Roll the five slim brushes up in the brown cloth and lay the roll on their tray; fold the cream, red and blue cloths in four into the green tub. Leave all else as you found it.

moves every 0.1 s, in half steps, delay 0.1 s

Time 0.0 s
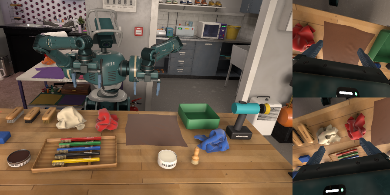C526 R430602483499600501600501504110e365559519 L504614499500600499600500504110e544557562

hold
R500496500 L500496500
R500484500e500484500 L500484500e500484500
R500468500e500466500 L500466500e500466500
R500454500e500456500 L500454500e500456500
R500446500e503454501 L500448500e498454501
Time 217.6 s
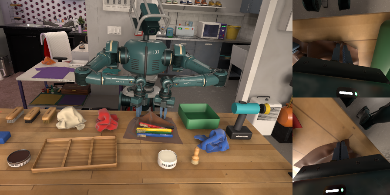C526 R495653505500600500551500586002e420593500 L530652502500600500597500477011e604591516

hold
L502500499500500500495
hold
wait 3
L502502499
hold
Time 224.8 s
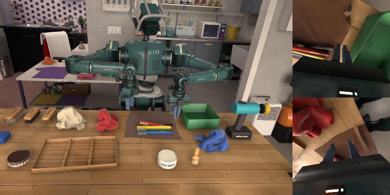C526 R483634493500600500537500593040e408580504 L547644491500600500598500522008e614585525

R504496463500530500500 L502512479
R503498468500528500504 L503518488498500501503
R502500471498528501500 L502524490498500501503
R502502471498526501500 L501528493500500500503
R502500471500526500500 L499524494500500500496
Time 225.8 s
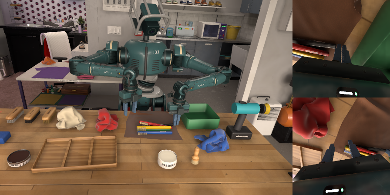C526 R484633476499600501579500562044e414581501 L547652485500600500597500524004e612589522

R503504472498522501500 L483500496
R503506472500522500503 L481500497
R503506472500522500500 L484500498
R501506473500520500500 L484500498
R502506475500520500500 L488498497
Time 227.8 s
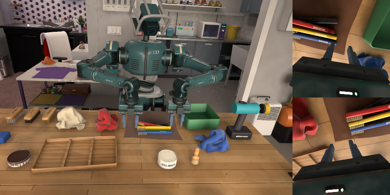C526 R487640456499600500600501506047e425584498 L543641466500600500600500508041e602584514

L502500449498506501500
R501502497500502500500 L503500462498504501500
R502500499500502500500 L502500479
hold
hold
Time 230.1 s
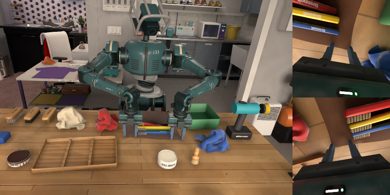C526 R487652455500600500600500503044e425590498 L544652453500600500600500503043e594590509

hold
hold
R500502500 L500502500
R500506500 L500504500
R500508500 L500508500
R500510500 L500508500
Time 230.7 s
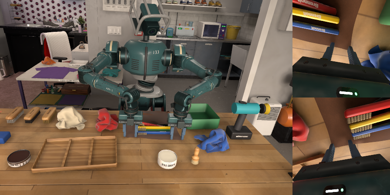C526 R487653455500600500600500503044e425591498 L544652453500600500600500503043e594590509

R500510500500500500497 L500508500
R500512500 L500510500502500499497
R500512500500500500490
hold
R497512499501500502509 L500510500500500500500
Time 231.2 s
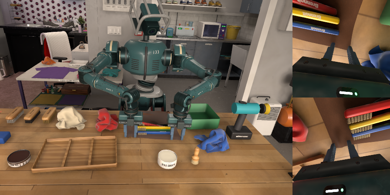C526 R487653455501600500600499503033e425591498 L544652453500600500600500503040e593590509

hold
hold
R500512500
L500510500502500499503
hold
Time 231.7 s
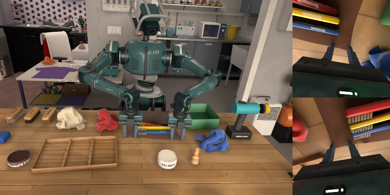C526 R487653455500600500600500503041e426591498 L544652453500600500600500503040e594590509

hold
R500512500500500500497 L500510500500500500496
hold
R503512501501500502495 L498510501500500500496
R503510501
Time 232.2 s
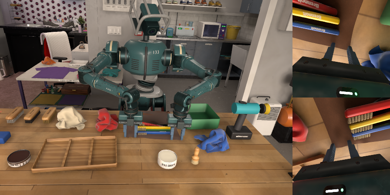C526 R487653455501600499600499503039e425591498 L544652453500600499600500503039e594590509

R503510501502500499496 L497510499502500499496
R504510500 L496510500
R502512499501500502497 L496510500500500500497
R504510500
R503510501500500500496 L498510501502500499496
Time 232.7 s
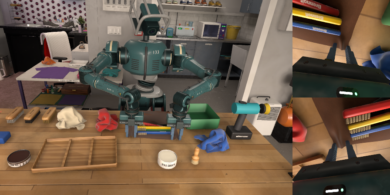C526 R488653455500600500600500503029e426591498 L543652453500600499600500504029e593591509

R504512500 L496510500
R502510499501500502496 L496510500500500500496
hold
R502512499500500500496 L498510501502500499496
R503512501
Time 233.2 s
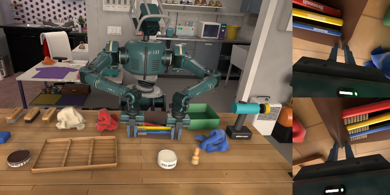C526 R489653455501600500600500503018e427591498 L542652453500600499600500504018e592591509

R502510499501500502496 L498510501500500500497
L498510501500500500500
R502512499500500500497 L498510501502500499496
R503512501 L496510500
R503510501501500502497 L497510499500500500497
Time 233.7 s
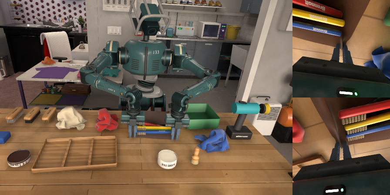C526 R490653455501600499600499503011e428591498 L541652453500600500600500504011e592591508

R504510500 L497510499500500500500
R502512499500500500497 L498510501502500499497
R502512499
R502510499 L496510500
R504510500
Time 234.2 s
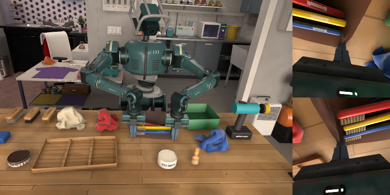C526 R491653455501600499600499503002e428591498 L540652453500600500600500503002e591591508

R504512500 L496510500
hold
R502510499
hold
hold
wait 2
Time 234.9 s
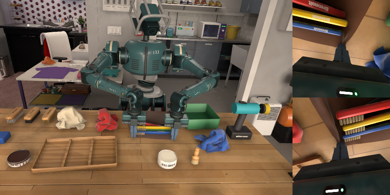C526 R491653455500600499600500503002e429591498 L540652453500600500600500503002e591591508

hold
hold
hold
hold
R501508497 L499508498
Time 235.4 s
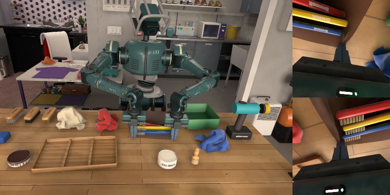C526 R491653455500600499600500503002e429591498 L540652453500600500600500503002e591591508

R500504496503498501500 L501506497
R499502492 L500502496
R498498490 L501498493
R498494490 L501494493
R500492489 L501492493
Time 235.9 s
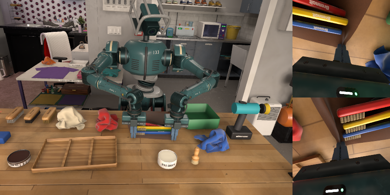C526 R491653454500600501600500504002e430591497 L540652452500600500600500503002e590591507

R500492489 L502494490498500501500
R500496485 L501496488
R500496480497500499500 L503498486498500501500
R501496478496500500500 L502498484
R501498478 L501498482496500500500
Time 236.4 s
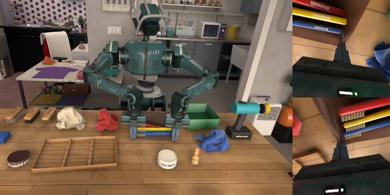C526 R491651450500600500600500504002e432590497 L541651449500600499600500503002e589590507

R501498478496500500500 L501498482
R499498478494500501500 L501498482496500500500
R499496483494500501500 L500498485494500501500
R501496487496500500500 L500496489493500499500
R500494491496500500500 L501496493495500498500
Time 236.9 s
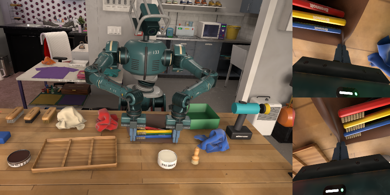C526 R491651445500600496600500504002e434590497 L541650445500600496600500503002e587590506

R500494496493500499500 L501494497494500501500
R500492500491500500500 L501492502494500501500
R500488504491500500500 L500488504491500500500
R498484505491500500500 L499484507489500500500
R498484505489500500500 L500482509489500500500
